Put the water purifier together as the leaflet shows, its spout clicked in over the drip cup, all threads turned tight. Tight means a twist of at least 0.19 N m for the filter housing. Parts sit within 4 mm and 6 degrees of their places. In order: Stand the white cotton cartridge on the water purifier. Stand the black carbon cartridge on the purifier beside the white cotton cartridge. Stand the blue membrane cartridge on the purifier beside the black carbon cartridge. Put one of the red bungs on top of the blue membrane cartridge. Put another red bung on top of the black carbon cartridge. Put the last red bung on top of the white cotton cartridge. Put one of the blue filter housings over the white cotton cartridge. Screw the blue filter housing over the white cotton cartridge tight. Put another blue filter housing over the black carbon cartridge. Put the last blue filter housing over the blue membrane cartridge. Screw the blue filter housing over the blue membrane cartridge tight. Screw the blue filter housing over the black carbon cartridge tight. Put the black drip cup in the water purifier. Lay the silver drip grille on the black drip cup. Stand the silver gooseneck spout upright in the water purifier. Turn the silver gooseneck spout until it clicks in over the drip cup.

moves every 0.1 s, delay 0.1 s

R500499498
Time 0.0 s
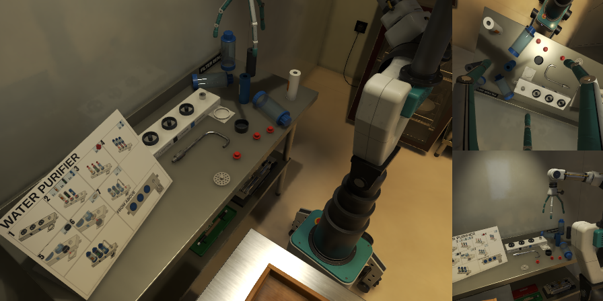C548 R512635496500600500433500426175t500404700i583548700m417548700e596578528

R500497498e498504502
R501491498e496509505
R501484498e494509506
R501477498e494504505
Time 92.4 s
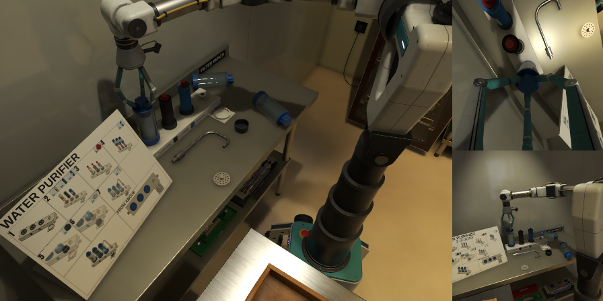C548 R430667452500600500487500401033t500477698i520512699m480511699e517589484

R501498498500572500500
R501498498500572500500
R501498498500573501500
R501498498500573501500m529484488e499501498
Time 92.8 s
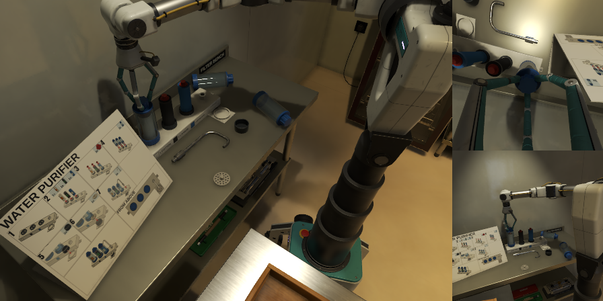C548 R430667452500600500415500447033t500477698i520511699m480511698e517589484

R501498498500573500500
R501498498499572500500
R501498498500572500500e500502497
R501498498500572501500
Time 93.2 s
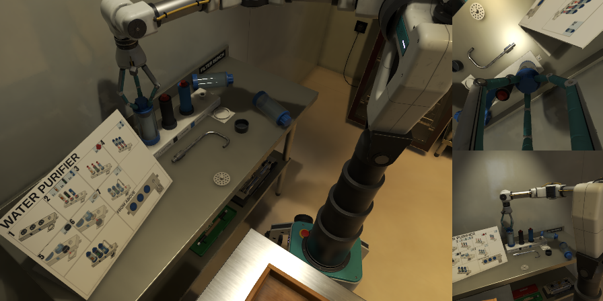C548 R430667452500600500405500531033t500477698i520511699m480511698e517590484

R501498498500572500500
R500498499500572501500e500502499
R500498499500573500500
R500498499500573500500
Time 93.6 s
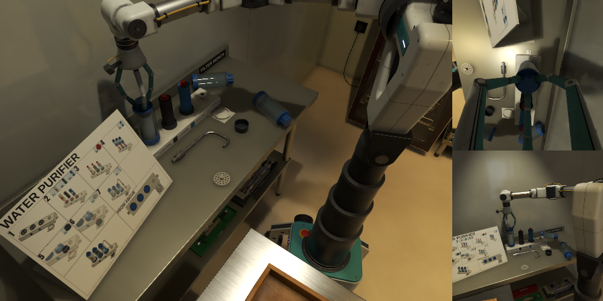C548 R430667452500600500463500593033t500477698i520512699m480511699e517590484

R501498499500571500500e500501498
R501498499500565501500
R501498499500555501500
R501498499500536501500
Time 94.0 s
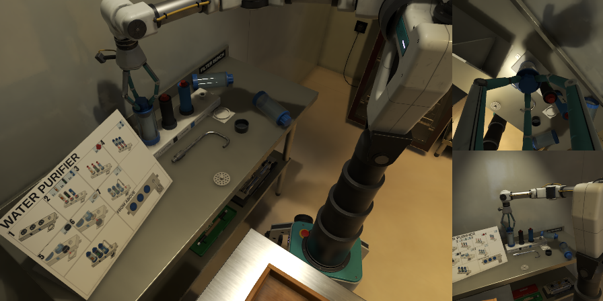C548 R430667452500600500544500590033t500477698i520512699m480512699e517591484

R501498499500518500500
hold
hold
Rt500522493m530484487
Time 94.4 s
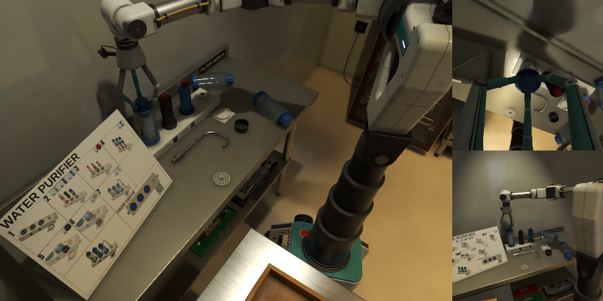C548 R430667452500600500564500577033t500477698i520512699m480512699e517591484

Rt500517495i477487491m523488491
Rt500506499i492495498m508496498
R501498499500497500500t500499500i501500500m499500500
R501498499500484500500t500499500i501501500m499500500
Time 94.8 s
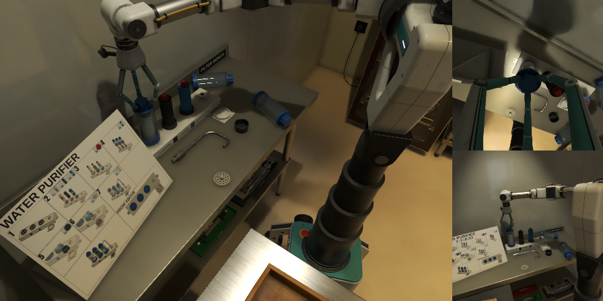C548 R430667452500600500564500577035t500476699i521512699m479512699e517591484

R501498499500466500500t500499500i501501500m499501500e499496498
R501499499500449500500t500498500i502501500m499501500
R501499500500438500500t500495500i505502500m497504500
R501499499500432500500t500495500i505502500m496503500
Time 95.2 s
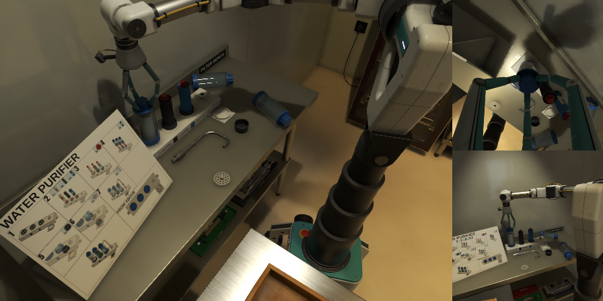C548 R430667452500600500526500597040t500474699i523514699m477513699e517590484

R502499499500430500500e499499498
R502499498501430501500t500498500
R501498499501430501500t500498501
R501499499500430500500t500499501e499497497
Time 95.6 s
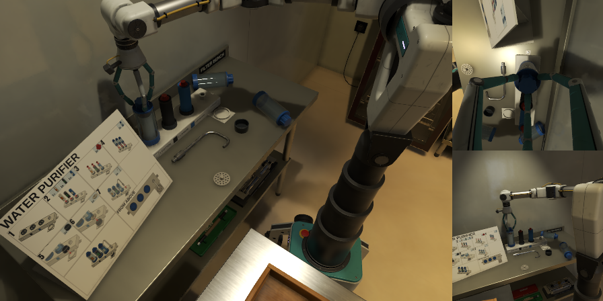C548 R430667452499600500445500583050t500469699i528516699m473516699e517590484

R501499499500430500500
R501498498500430500500
R502499498501430500500
R502499499501429500500e498499497
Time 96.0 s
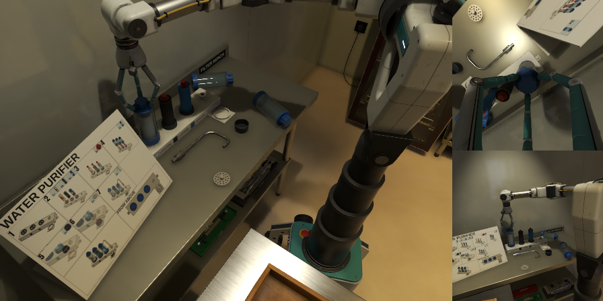C548 R430667452499600500401499513050t500468700i528516699m473516699e518589484

R501499498501429500500
R501498499500430500500
R501498499500430500500
R501499499501430500500e498499496
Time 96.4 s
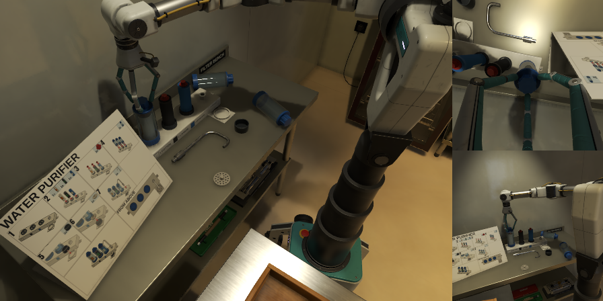C548 R430667452499600500425499434050t500468700i528516699m473516699e517589484

R501499499501430500500
R501499498501430500500
R502499498500430500500e499499498
R502499499500429500500
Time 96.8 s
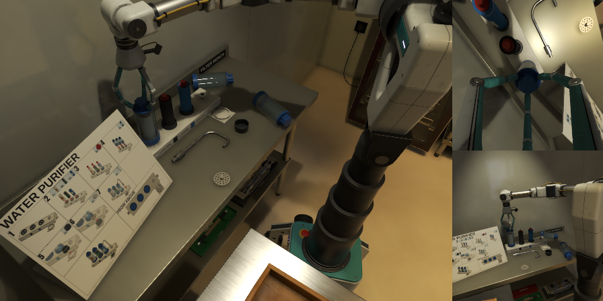C548 R430667452500600500501500400050t500468700i528516699m473516699e517589484

R501498499500431500500
R501498499501437500500
R501499498501446500500e500499497
R501499499500465500500
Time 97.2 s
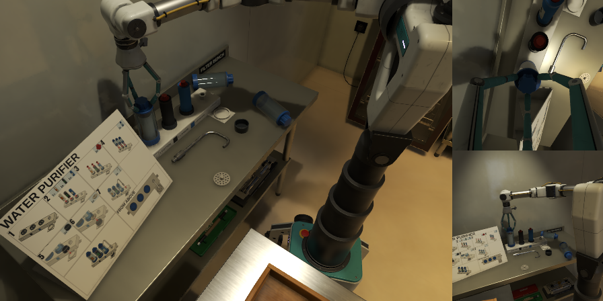C548 R430667452500600500573500432050t500468700i528516699m473516699e517589484

R501498499500483500500
hold
hold
hold
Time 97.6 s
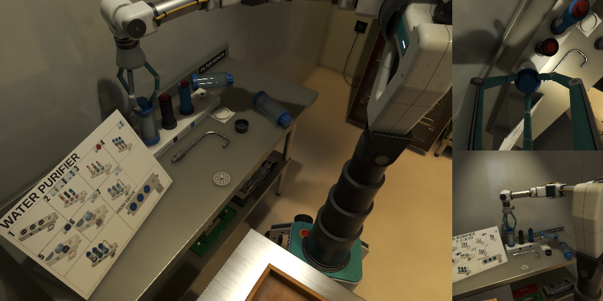C548 R430667452500600500587500450050t500468700i528516699m473516699e517588484

Rt500505500i496497500m504498500
Ri491495500m508495500
Rt500505500i496498500m504498500
R501499499500502501500t500505500i496498500m503498500
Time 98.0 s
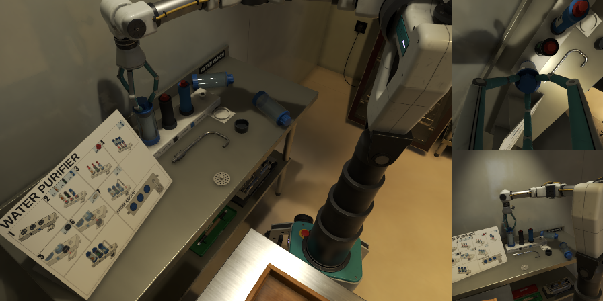C548 R430667452500600500586500450039t500473700i522513699m477513699e517588484

R501499499500516501500t500503499i496498499m504498499
R502499499500534500500t500510497i486492496m513492496
R502499499500551500500t500517494i477487491m523486491
R501499498500562500500t500520493i472486489m527483489e498501496
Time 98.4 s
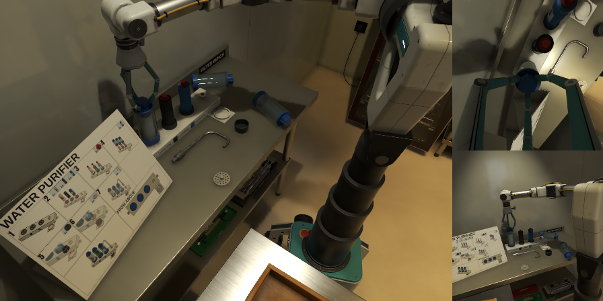C548 R430667452500600500571500430035t500476699i521511699m479513699e517588484

R501499498500568500500t500520493i472486489
R502499498500570500500i472485489
R502498498500570500500t500520494i471485489m527484490e499501497
R502498498500570500500t500521493i471484488m528484489
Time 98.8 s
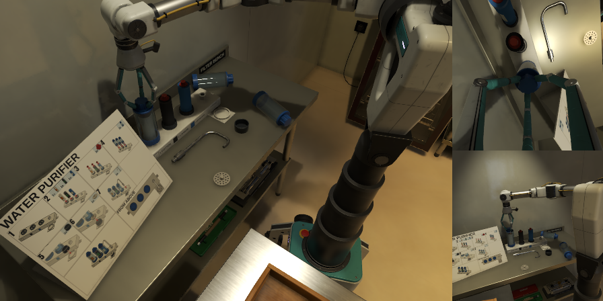C548 R430667452500600500498500400033t500477698i521511699m479512698e517589484

R501499498500570500500i470484488
R501499498500571501500m529483488e498501497
R501499498500571501500t500522493
R501498498500571501500
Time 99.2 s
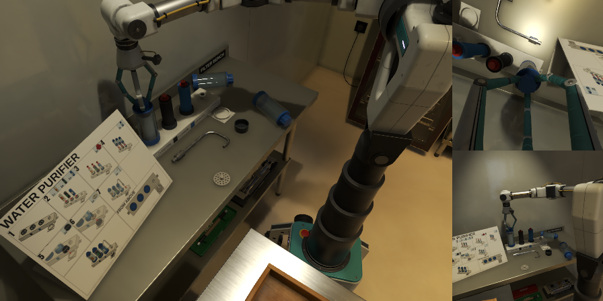C548 R430667452500600500423500436033t500477698i521511699m480511698e517590484

R501499498499570500500e500503498
R501499498499570500500
R501498498499570500500e499500498
R501498498500571500500
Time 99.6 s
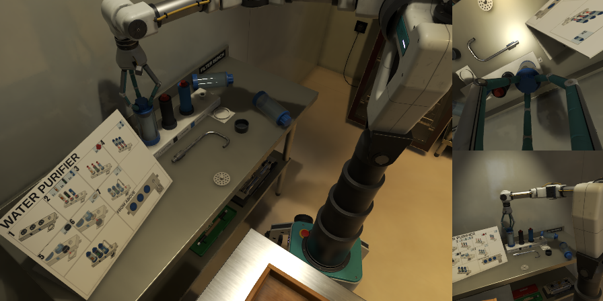C548 R430668452500600500401500515033t500477698i521511699m480511698e517590484

R500498498500571500500
R500499498500570500500e500502497
R500499499500570500500
R501498499500570500500
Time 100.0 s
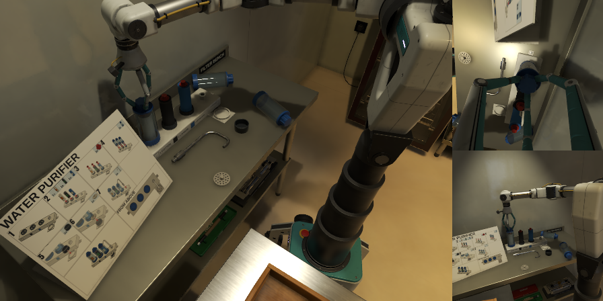C548 R431668452500600500447500585033t500477698i520511699m479511698e517590484

R501498499500571500500e501502500
R501499499500570501500
R501498499500564500500
R501498499500554500500
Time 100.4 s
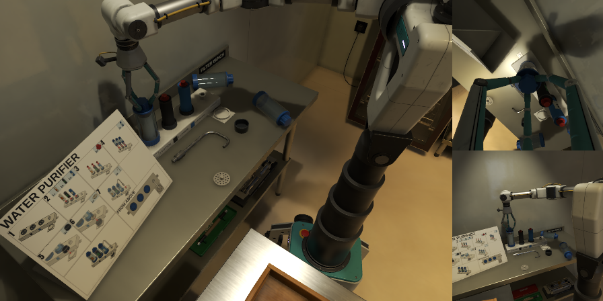C548 R430668452499600500529500596033t500478698i521511699m480511698e518591484

R501498499500535500500t500521493i469484487m529484488e498500497
R501498499
hold
hold
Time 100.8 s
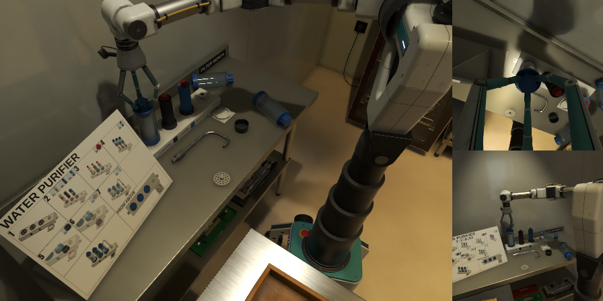C548 R430668452500600500564500577033t500477698i521511699m480512698e518591484

hold
hold
Rt500516495i476488491m523488492
R501498499500498500500t500505499i492496498m508496498
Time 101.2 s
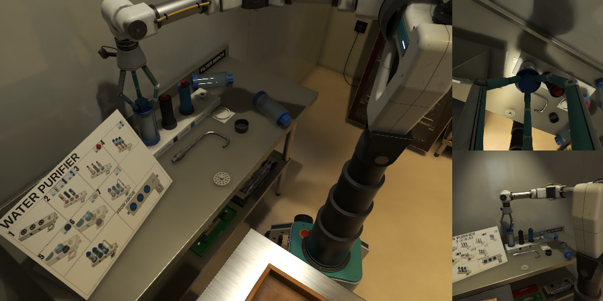C548 R430668452500600500563500577033t500477698i521512699m480512698e518591484

R501498499500484500500t500499500i501500500m499500500
R501498499500466500500t500499500i501501500m499501500
R501499499500449500500t500499500i502500500m500501500
R501499499501438500500t500498500i502500500m500502500e499497497
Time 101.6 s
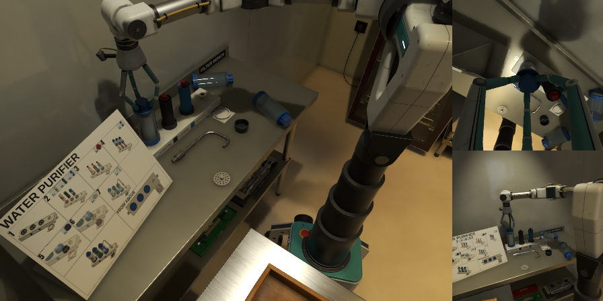C548 R430668452500600500543500590038t500475698i522513699m476512699e517591484

R501499499501432500500t500495500i505502500m497503500
R502499498500430500500t500494500
R502499499500430500500t500495501i503502500m497502500e501499500
R502499499500430500500t500498501
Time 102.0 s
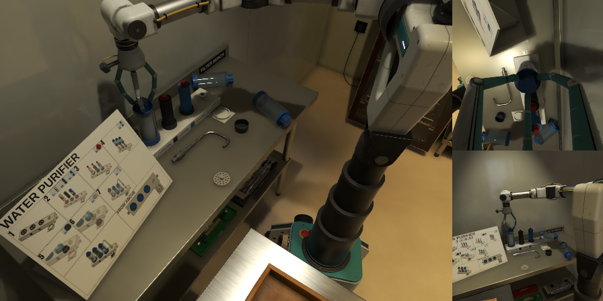C548 R430668452500600500464500593048t500469699i527515699m474515699e517591484

R501498499500430500500
R501498498500430500500e499498497
R501499498501430500500
R501499499501430500500m499500500
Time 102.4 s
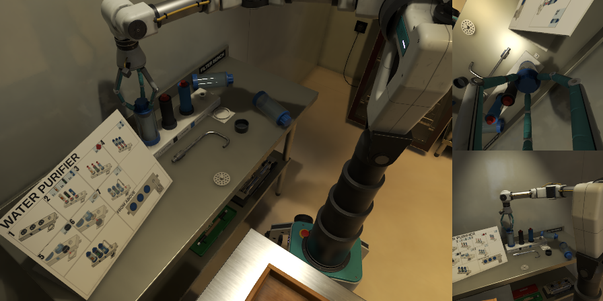C548 R430668452500600500406500534050t500468699i527515699m473516699e517590484

R501499499500430500500
R501499499500429500500e499499498
R501498499500429500500
R501498499501430500500
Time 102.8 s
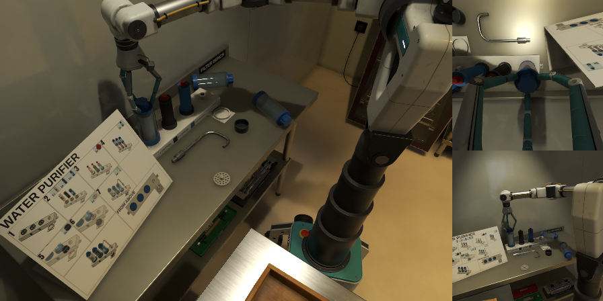C548 R430668452500600500413500451050t500468699i527515699m472516699e517590484

R502499498501430500500e499499497
R502499498501430500500
R501499499500430500500
R501499499500430500500e500500498
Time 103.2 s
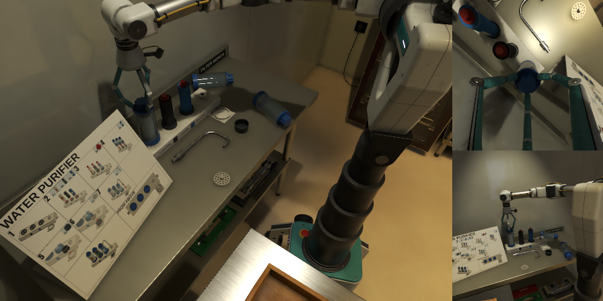C548 R430668452500600500480500402050t500468699i527515699m472516699e517589484

R501499499500430500500
R501498499501431500500
R501498499501437500500e499499497
R501499498500446500500
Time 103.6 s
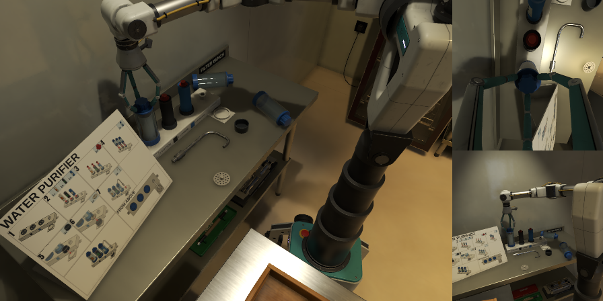C548 R430668452500600500560500420050t500468699i527515699m472516699e517589484

R501499499500465500500
R502499499500483500500
hold
hold
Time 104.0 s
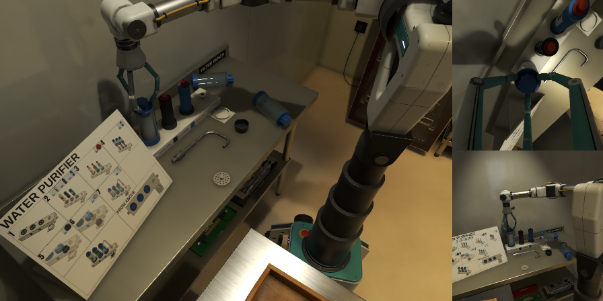C548 R430668452500600500586500449050t500468699i527515699m472516699e517589484

hold
Rt500503500i498499500m502499500
Rt500505500i493496500m507496500
Rt500505500i496498500m508495500
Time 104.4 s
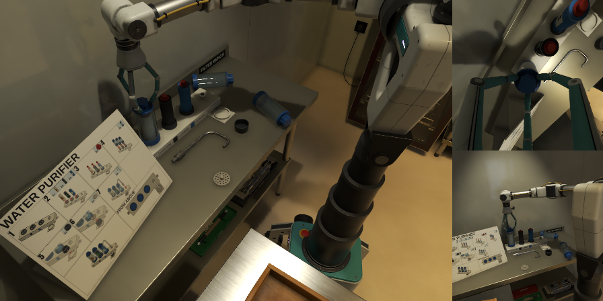C548 R430668452500600500586500449047t500470699i526515699m473515699e517589484

R501498498500502500500t500505500i496498500m504498500
R501498498500516500500t500505500i497498500m499501500
R501499499500534500500t500504499i494497499m506497499
R501499499500551501500t500510497i486492496m515491496e499500499
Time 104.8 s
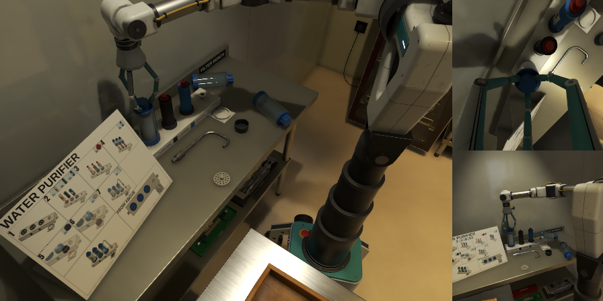C548 R430668452500600500581500441038t500475700i522512700m477513699e517589484

R502499499500562500500i485493495
R502499499500568500500t500512496i482491494m515491495
R502499499500570500500t500514495i479490492m518490493e500501498
R502499499500570500500t500517495i477488492m522489492
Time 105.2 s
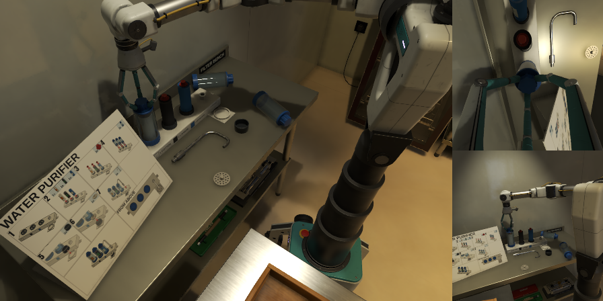C548 R430668452500600500519500402034t500476699i521511699m479511699e517589484

R502498498500570500500t500517495i476487491m523488492
R501498498500570500500t500517495e499501496
R501498498500570500500t500518494i474485490m525487490
R501498498500570500500t500521493i471484488m528486489
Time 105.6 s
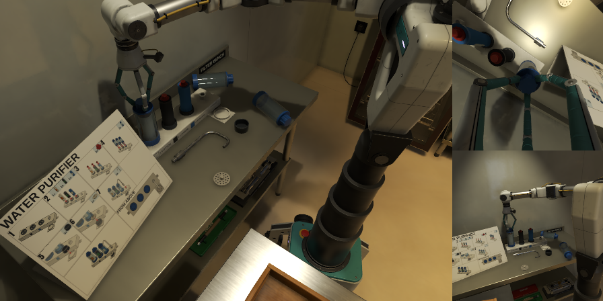C548 R430668452500600500439500421034t500477698i521511699m480511699e517589484

R501498498500571500500t500522493i470484488e500502497
R501498498500571500500i469483487m529485488
R501498498500570500500
R501498498500570500500e501502498
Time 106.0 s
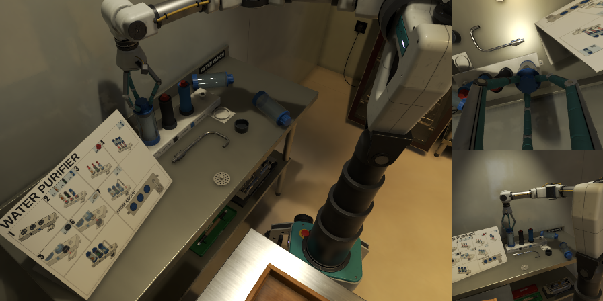C548 R430668452500600500400500494033t500477698i521511699m480511699e517590484

R501498498500570501500
R501498498500571501500e499500499
R501498498500571500500
R500498498500570500500
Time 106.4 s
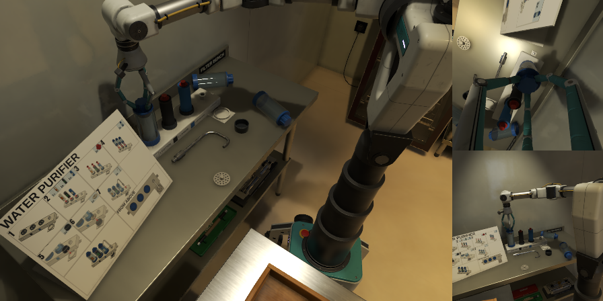C548 R431668452500600500430500572033t500477698i521511699m480511699e518591484

R500498498500570500500e499501496
R500498499500570501500
R500498499500569501500m530486488
R500498499500563501500
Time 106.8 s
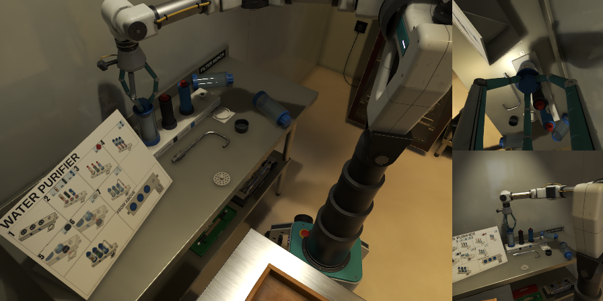C548 R431668452500600500508500600033t500477698i521512699m480511699e517591484

R500498499500554500500e500501497
R501498499500535500500
R501498500500518500500
hold
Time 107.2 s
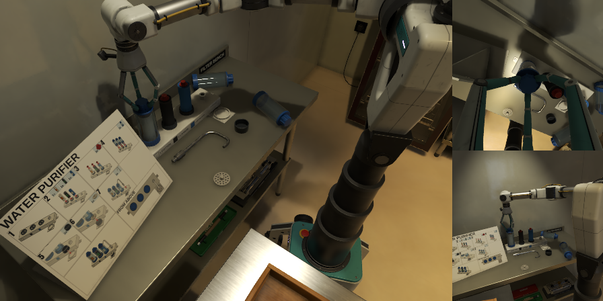C548 R430668452500600500561500579033t500477698i521512699m480512699e517592483

hold
hold
Rt500516495i476487491m523489492
R501498500500497501500t500505499i492495498m508496498
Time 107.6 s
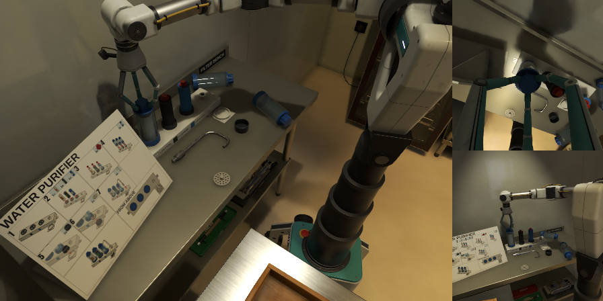C548 R430668452500600500564500577033t500477698i521511699m480512699e517592483

R501498500500483501500t500499500i501500500m499500500
R501498499500466500500t500499500i501501500m499501500
R501498499500449500500t500499500i502500500m500502500
R501499498500438500500t500499500i502501500m500502500e498496497
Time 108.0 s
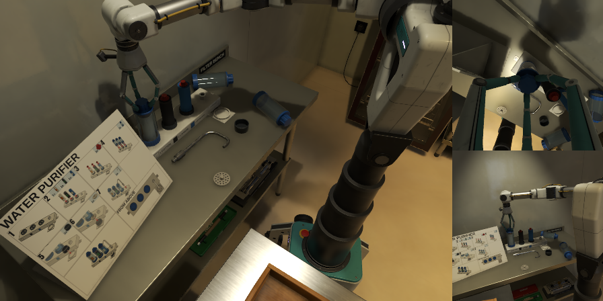C548 R430668452500600500542500591038t500475699i522513699m477511699e518592484

R501499499500432500500t500495500i505502500m497504500
R501499499500430500500t500494500i505502500m496503500
R501499498501430500500t500496501
R501499498501430500500t500498501i501501500e500499497
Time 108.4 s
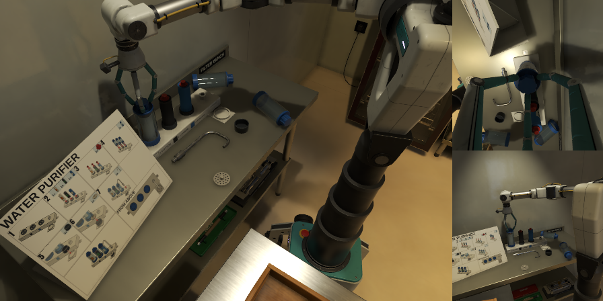C548 R430668452500600500463500593048t500470699i527515699m474515699e517591484

R502498499501430500500
R502498499500430500500
R502499499500430500500e498500498
R501499499500430500500
